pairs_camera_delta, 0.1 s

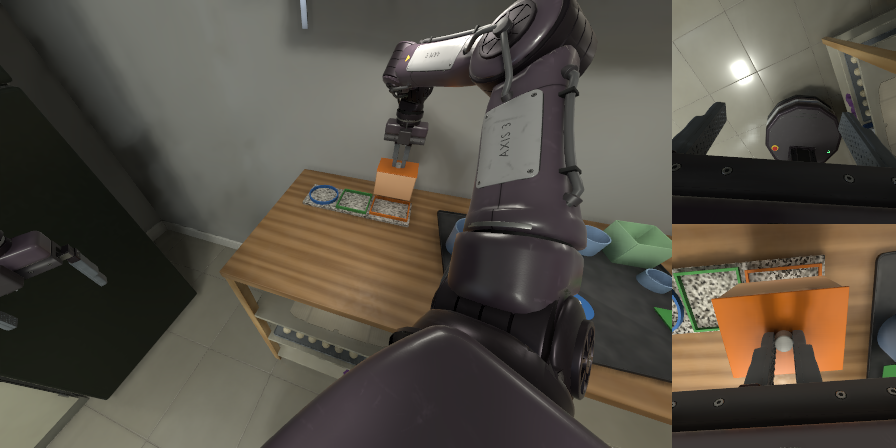R 196 -190 695, 0 72 70, 95 22 -23, 16. L -491 131 394, 0 72 70, 74 -46 48, 110. Base. Head -42 44. Camera 554, 0 -71 -70

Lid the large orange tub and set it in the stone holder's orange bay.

R: position x=+2 y=+20 z=+20 rotation rx=+0.0 ry=+0.0 rz=+0.0 grip=-16 | L: position x=+0 y=+0 z=+0 | base forward=+0 left=+0 turn_left=+0.0 | head pan=+0.2 tilt=+0.0
